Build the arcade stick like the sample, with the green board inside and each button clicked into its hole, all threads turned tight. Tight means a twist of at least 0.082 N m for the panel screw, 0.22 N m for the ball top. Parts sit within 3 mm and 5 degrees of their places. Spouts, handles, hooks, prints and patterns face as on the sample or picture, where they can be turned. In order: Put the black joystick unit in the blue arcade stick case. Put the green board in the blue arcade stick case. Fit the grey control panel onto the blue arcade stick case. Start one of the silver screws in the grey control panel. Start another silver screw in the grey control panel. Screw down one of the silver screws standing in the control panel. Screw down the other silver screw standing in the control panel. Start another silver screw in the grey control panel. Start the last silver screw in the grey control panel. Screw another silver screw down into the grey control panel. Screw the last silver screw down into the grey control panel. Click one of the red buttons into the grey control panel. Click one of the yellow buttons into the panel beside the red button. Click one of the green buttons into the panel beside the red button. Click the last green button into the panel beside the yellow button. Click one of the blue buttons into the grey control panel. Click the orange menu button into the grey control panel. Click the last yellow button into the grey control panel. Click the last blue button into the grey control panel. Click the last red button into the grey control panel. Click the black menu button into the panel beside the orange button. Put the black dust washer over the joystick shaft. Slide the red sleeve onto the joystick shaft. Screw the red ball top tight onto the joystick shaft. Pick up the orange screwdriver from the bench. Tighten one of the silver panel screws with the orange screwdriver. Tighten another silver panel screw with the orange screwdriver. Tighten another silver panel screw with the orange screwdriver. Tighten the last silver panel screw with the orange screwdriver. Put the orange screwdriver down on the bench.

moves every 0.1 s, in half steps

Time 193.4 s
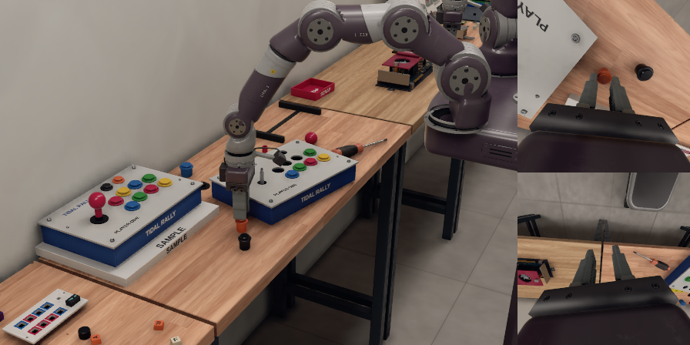C526 R636659769500600500474500403032e644551723 L487710626500600500481500402025e530597621

L502518499
L502514499
L502510499
hold
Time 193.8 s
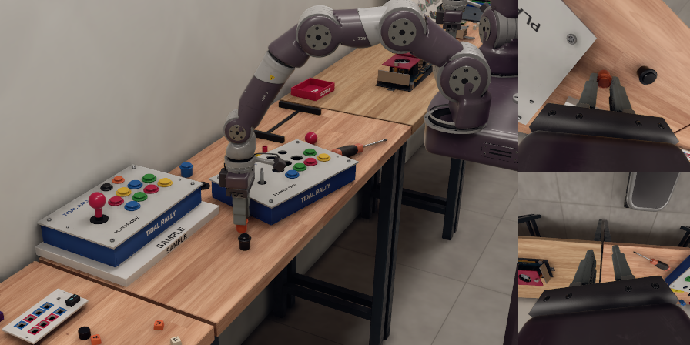C526 R636659769500600500474500403032e644551723 L487713626499600500481500402025e529600621

hold
L502500499500500500475
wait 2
R502498499
L502496499
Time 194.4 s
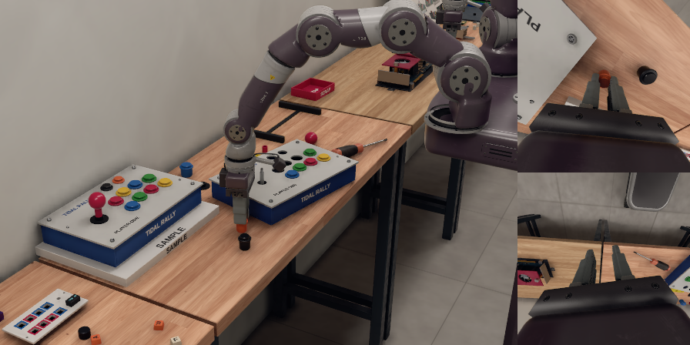C526 R636659769500600500474500403032e644551723 L487713626499600500481500402019e529600621

L502482499500502500500
L501462502500506500500
L502434513500510500500
L501414529500516500500
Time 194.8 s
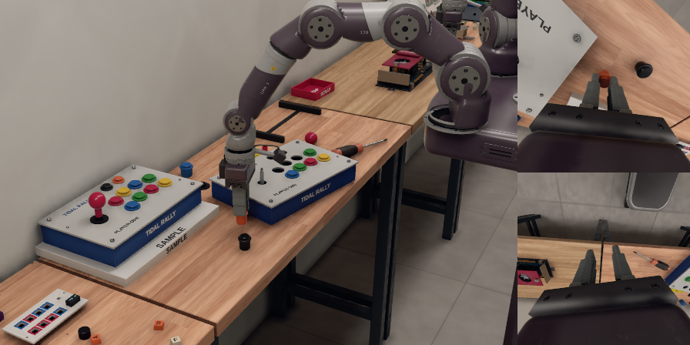C526 R636659769500600500474500403032e644551723 L487705627499600500478500403019e531594621

L503416555500518500500
L502430580502518499500
L502452598502518499500
L502470608502520499500
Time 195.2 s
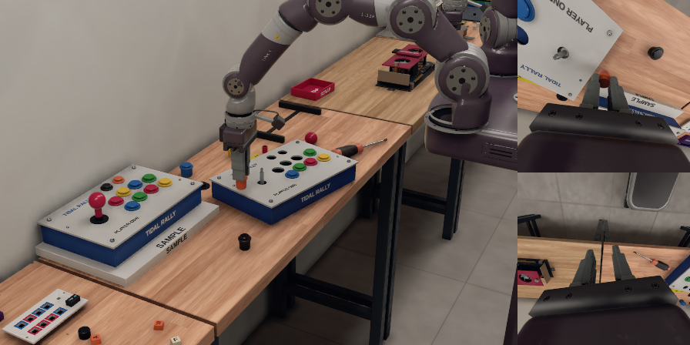C526 R636659769500600500474500403032e644551723 L487691642499600500465500406019e536585629

L507482611500520500500
L514486611500518500500
L525488608502518499500
L535488606503518500500
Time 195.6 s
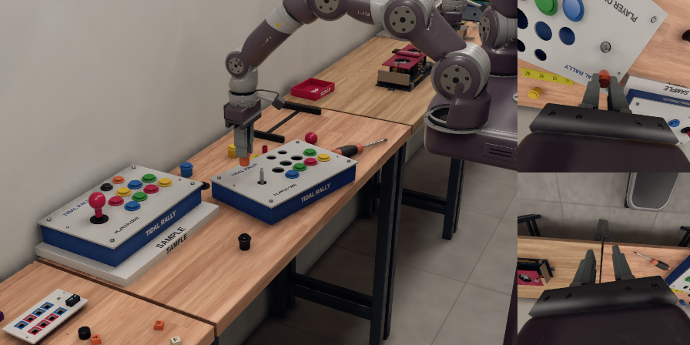C526 R636659770500600500474500403032e644551723 L489688666499600499452499412019e539587642

L546486600503518500500
L555486596500518500500
L564490592500518500500
L570496585502518499500
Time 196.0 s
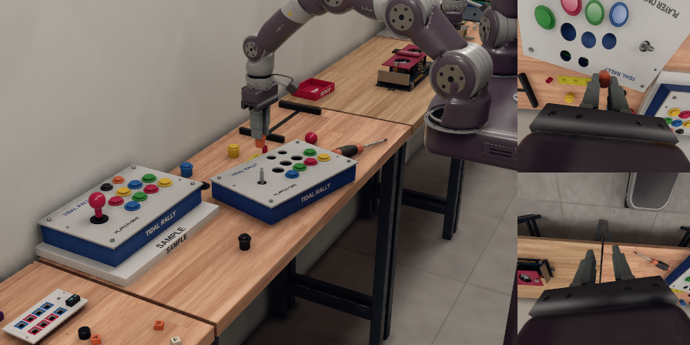C526 R636659770500600500474500403032e644551723 L500685687499600499441499419019e546587654

L569514578502518499500
L563532570502518499500
L541548547502518499500
L521548522503514500500
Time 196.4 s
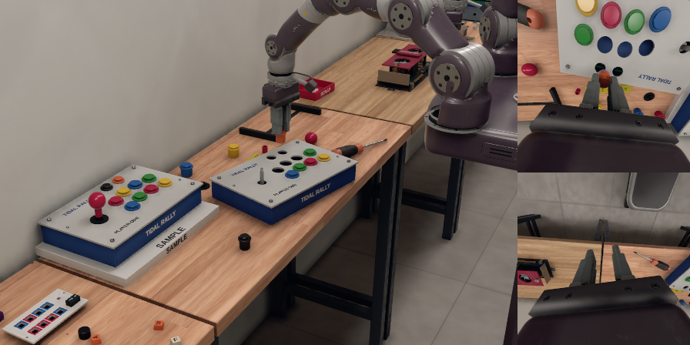C526 R636659770500600500474500403032e644551723 L513691702499600499431499428019e551591663

L506532505503508500500
hold
hold
hold
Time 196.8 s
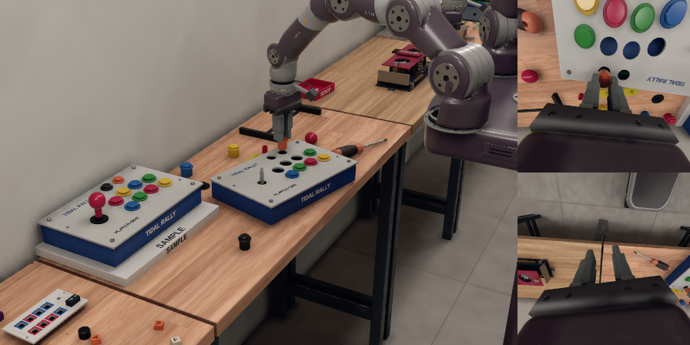C526 R636659770500600500474500403032e644551723 L514696703499600501428500430019e551594664

hold
hold
L500506497
L499514496
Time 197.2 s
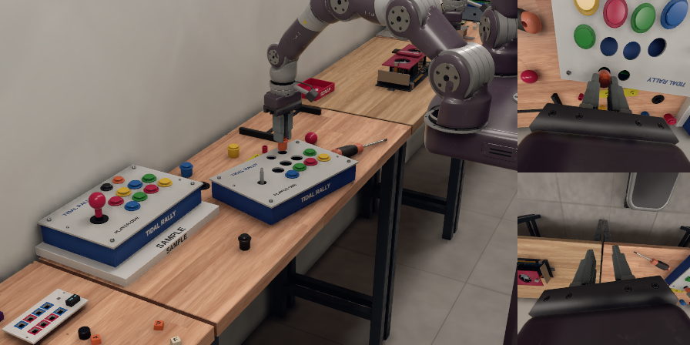C526 R636659770500600500474500403032e644551723 L514697703499600500428500430019e551594664

L501518494
L500518497
L500518497
L500522497
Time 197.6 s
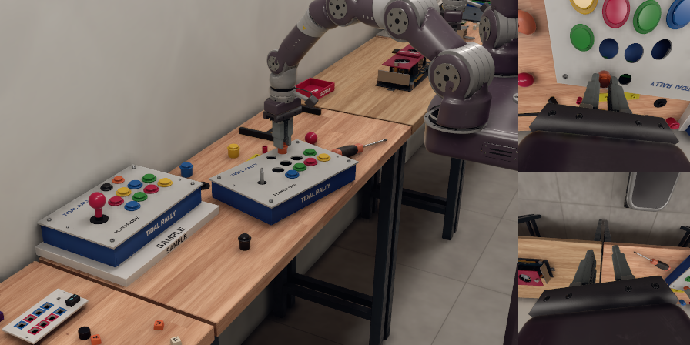C526 R636659770500600500474500403032e644551723 L514701703499600500428500430019e550597665

L500524497
L500522497
L500520497
L500522497
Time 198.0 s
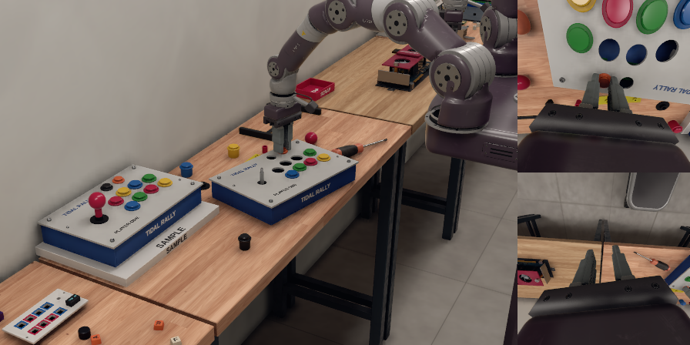C526 R637659769500600500474500403032e644551723 L514704703499600501428500430020e550600665

L500530497
L500534497
L502536496
hold
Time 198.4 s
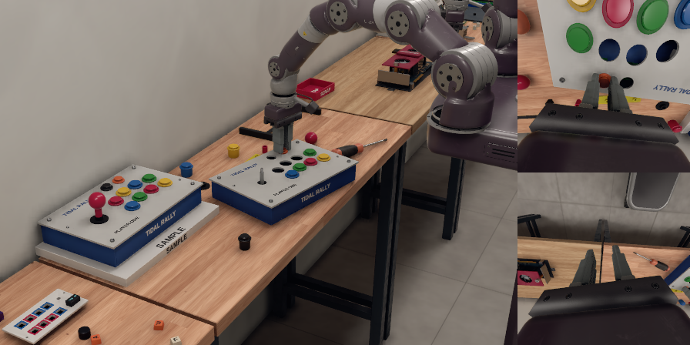C526 R637659769499600501474500403032e644551724 L514704703498600501429500430020e550601666

hold
L500534497
L500532497
L500522497
L500512497
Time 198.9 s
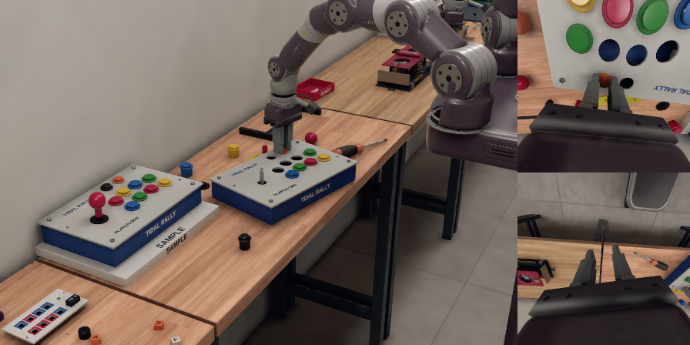C526 R637659769500600500474500403032e644552723 L514704703499600501428500430020e550601666

L500504497
L500496497
L500494497
hold
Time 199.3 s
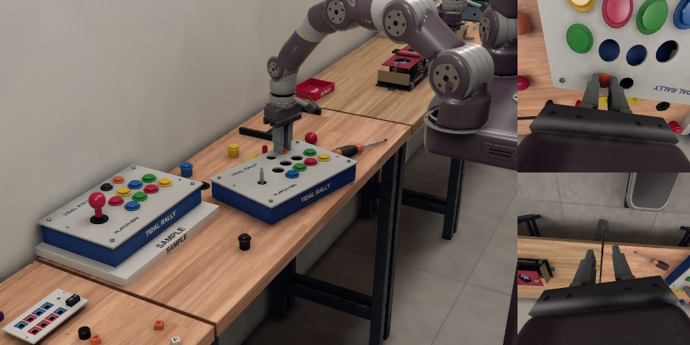C526 R636659770500600500474500403032e644552723 L514704703499600500428500430020e550600665

hold
L502494499500500500512
hold
hold
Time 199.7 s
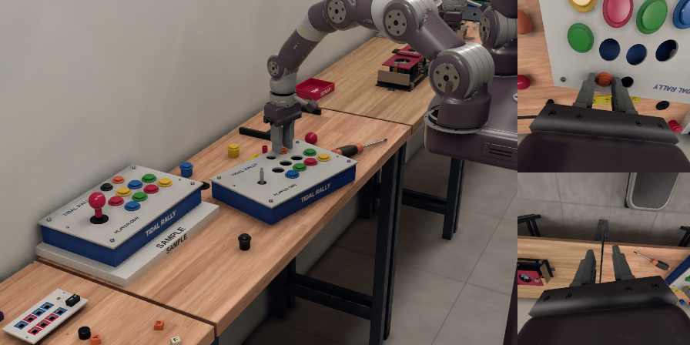C526 R636659770500600500474500403032e644551723 L514703703499600500428500430032e550599665

hold
L500490497
L500472497500502500500
L511460515500506500500
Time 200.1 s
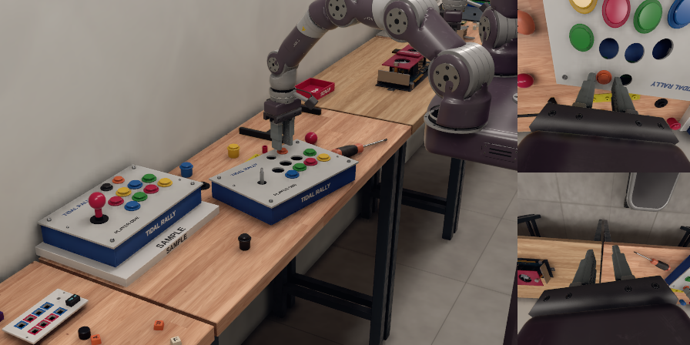C526 R636659770500600500474500403032e644551723 L514700703499600500428500431032e550597665

L529456546500510500500
L538466562500512500500
L536484560500512500500
L526498543500508500500
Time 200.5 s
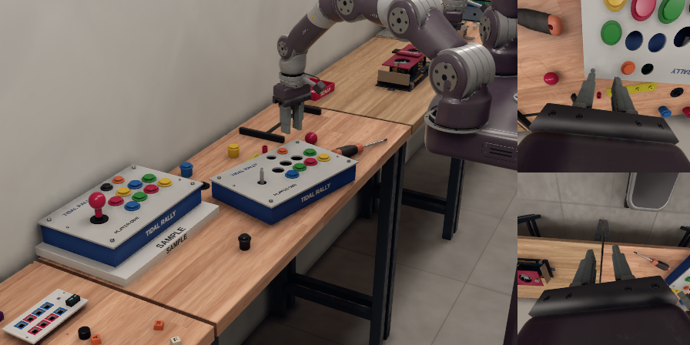C526 R636659770500600500474500403032e644551723 L521695715499600500422499437032e556596670

L511500519
hold
hold
hold
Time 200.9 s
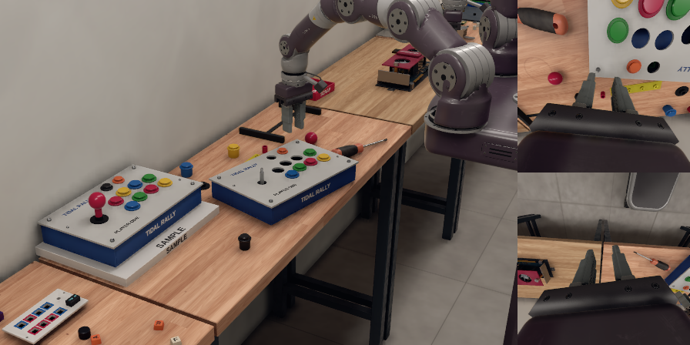C526 R636659769500600500474500403032e644551723 L521695717499600500422499437032e556597671

hold
hold
B507503500
B519509500
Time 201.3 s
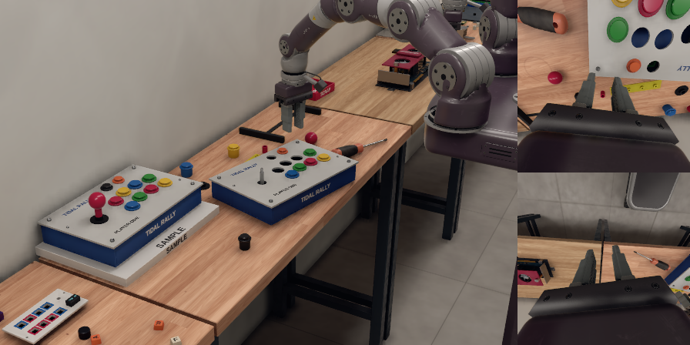C526 R636659770499600500474500403032e643551723 L521694717499600500422499437032e556597671

B532517500
B543522500
B550526500
B554527501
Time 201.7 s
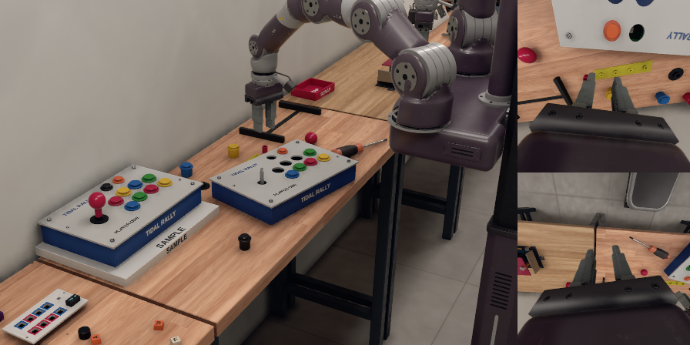C526 R613659771500600500474500403032e625551724 L498695718499600500422500437032e537598672

B554527501
B550525500
B541521500
B530515500
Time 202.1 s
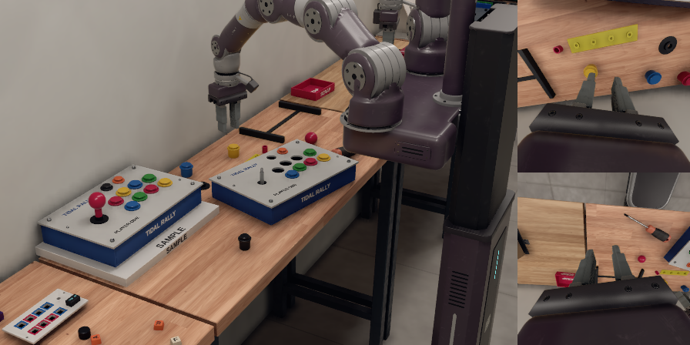C526 R590659772500600500474500403032e601551726 L476695719499600500422500437032e514597674

B517509500
hold
hold
hold
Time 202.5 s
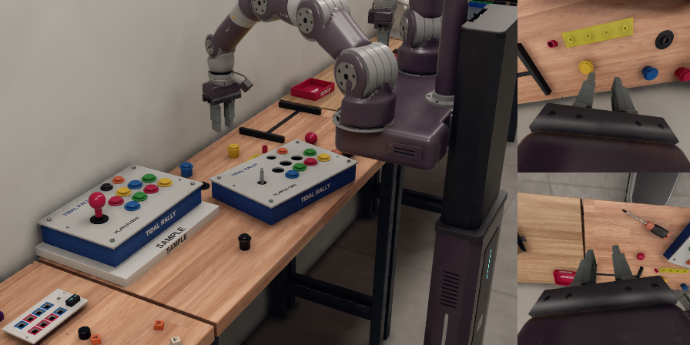C526 R589659772500600500474500403032e597551725 L474694719499600500422499437032e509597674

hold
hold
hold
hold
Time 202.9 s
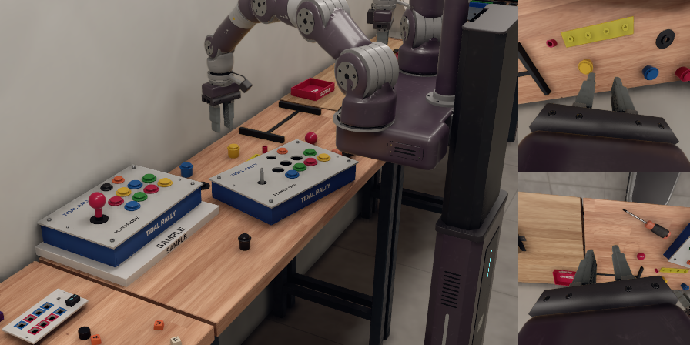C526 R588659772500600500474500403032e596551726 L473695719499600500422499437032e509598674

hold
hold
hold
L508510507500504500500
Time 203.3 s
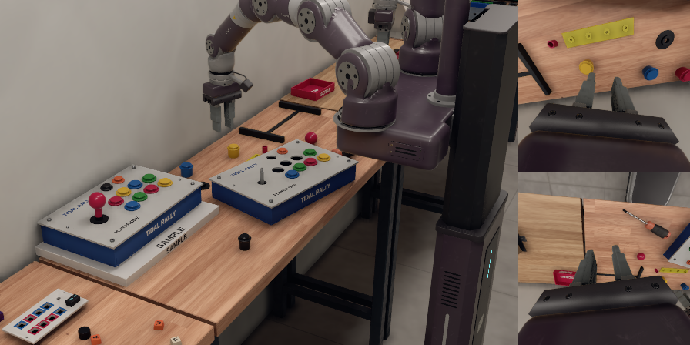C526 R589659772500600500474500403032e597551726 L474695720499600500422499437032e509597674

L517524520500506500500
L525540531500508500500
L529548536502508499500
L524548527502506499500
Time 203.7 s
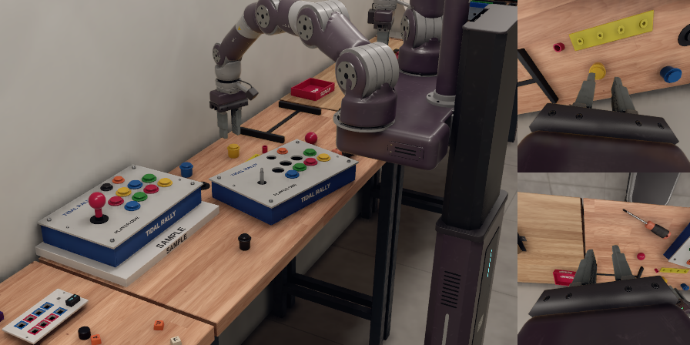C526 R588659772500600500474500403032e597551726 L479704726500600500419500442032e511606678

L516540518503504500500
L508522507
hold
L500498497500502500500
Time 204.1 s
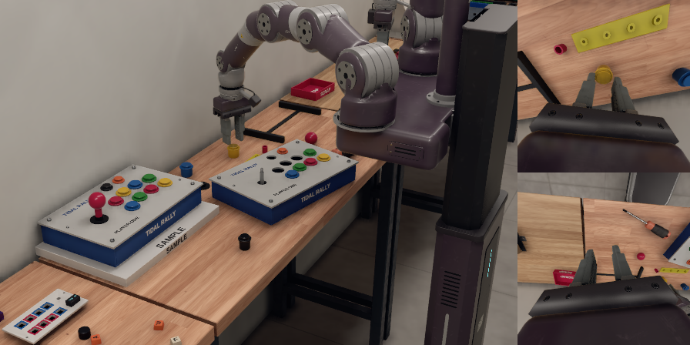C526 R588659772500600500474500403032e597551726 L480708728499600501418500443032e511611680

L500498497
L500498497500500500500
hold
L500498497
L502504499
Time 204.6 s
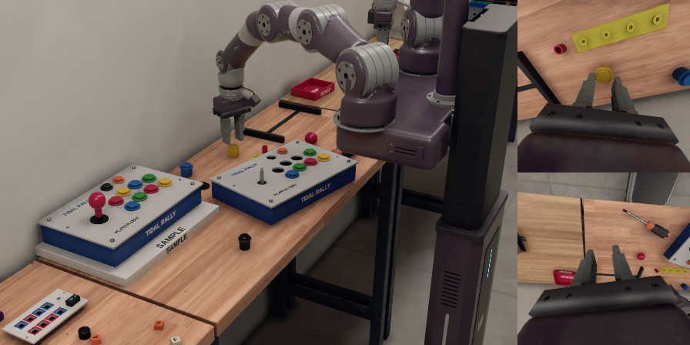C526 R588659772500600500474500403032e597551726 L480708728500600500418500443032e511611680

L503510498
L503516498
L500518497
L500514497
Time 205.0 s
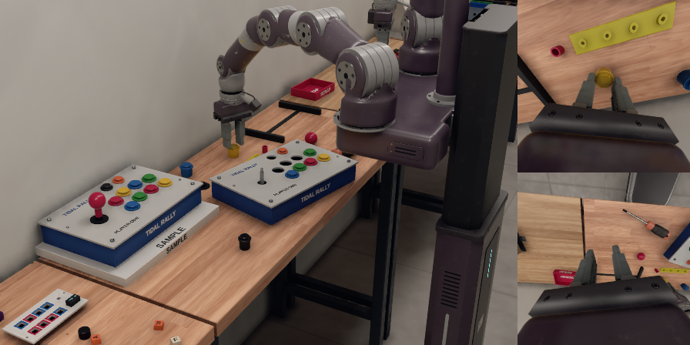C526 R588659772500600500474500403032e597551726 L480712728500600500418500443032e511614680

L500508497
hold
L500500497
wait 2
L500498497500500500468
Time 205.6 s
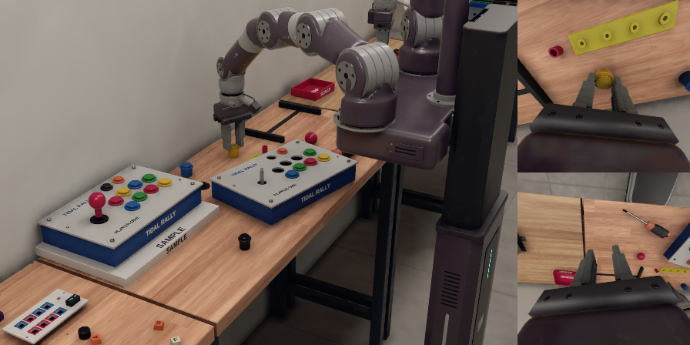C526 R588659772500600500474500403032e597551726 L480713728500600500418500443032e511615680

hold
hold
hold
L500490497
L502474496
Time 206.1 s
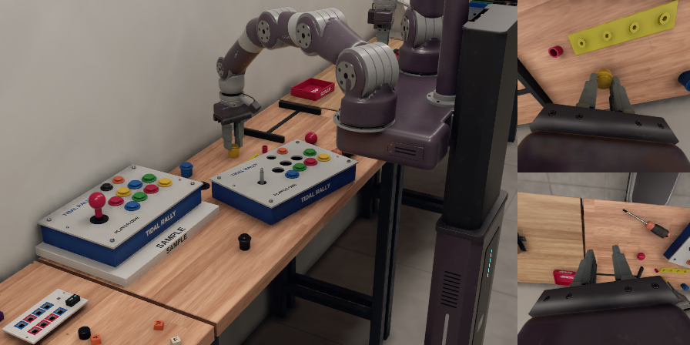C526 R588659772500600500474500403032e597551726 L480712728500600500418500443026e511615680

L509450489501502502500
L522430472
L539428452500504500500
L555440433499504498500
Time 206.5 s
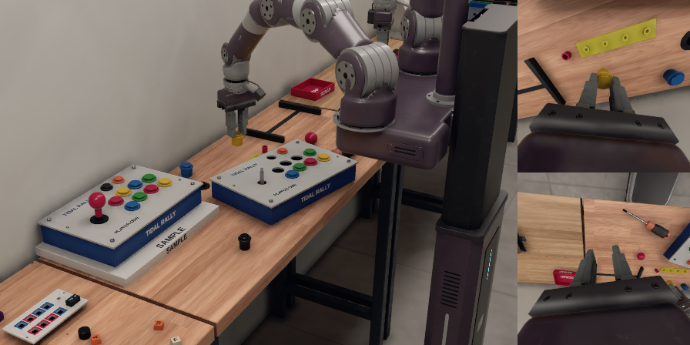C526 R588659772500600500474500403032e597551726 L484700724498600502417500445026e514598677

L564454418498504497500
L568466413499504498500
L571476411499504498500
L573480410497504500500
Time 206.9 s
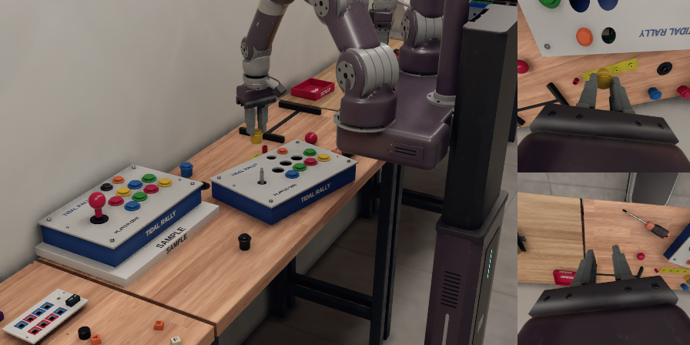C526 R588659772500600500474500403032e596551726 L498693707499600502415500447026e521580669

L572486413497504500500
L571494414499504498500
L559508425499504498500
L542524445499504498500
